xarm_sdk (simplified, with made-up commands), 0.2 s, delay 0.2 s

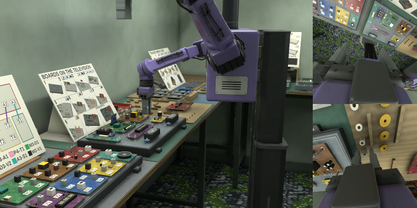R 413 -338 839, 0 0 -100, -21 -98 0, 28. L 407 195 1287, 0 0 -100, 0 -100 0, 94. Base. Camera 133 1513 1275, 12 -97 -21, -99 -13 1
right.set_servo_cartesian([412.7, -337.8, 838.5, 180.0, -0.1, -11.9])
right.set_gripper_position(252)
left.set_servo_cartesian([407.3, 195.5, 1286.9, 180.0, 0.0, 0.0])
left.set_gripper_position(850)
base.move(0.0, 0.0, 0.0)

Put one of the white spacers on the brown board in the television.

right.set_servo_cartesian([412.6, -337.6, 841.6, 180.0, -0.2, -11.9])
right.set_gripper_position(0)
left.set_servo_cartesian([407.3, 195.7, 1286.9, 180.0, 0.0, 0.0])
